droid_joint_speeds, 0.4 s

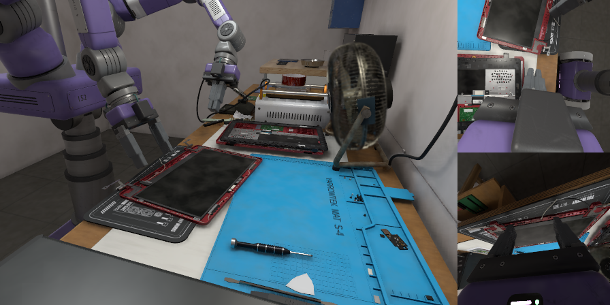R joints -5 44 -20 133 10 -29 -12, 436 -235 40, 49 -9 -87, 18 98 0, 77. L joints 15 58 27 91 -13 38 -83, 499 -5 100, -5 -57 -82, -100 9 0, 3. Torso joints 205. Camera 754 -728 298, -25 88 -41, 96 28 2

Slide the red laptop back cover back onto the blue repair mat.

[0.07, 0.11, 0.03, -0.07, -0.06, -0.05, 0.02, 0.18, 0.00, 0.00, 0.00, 0.00, 0.00, 0.00, 0.00, 0.94, 0.000]
